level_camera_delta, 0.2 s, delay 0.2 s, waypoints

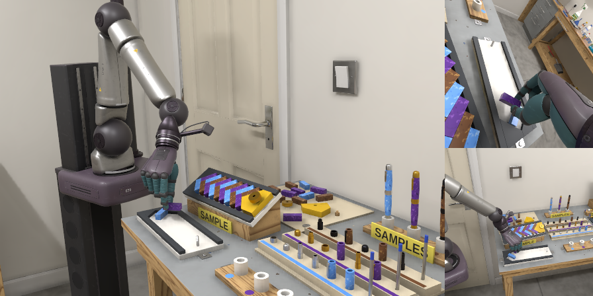R -152 380 1104, 0 100 0, -29 0 -96, 3, tips 15 34 124, 16 59 125, 6 45 63, -11 43 56, -22 42 51. Base. Camera 1295, -1 22 98, 100 4 0

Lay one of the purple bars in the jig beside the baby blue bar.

R498518504500500500498t501511496i501488495m500500501r500500500l501499501 B500499500
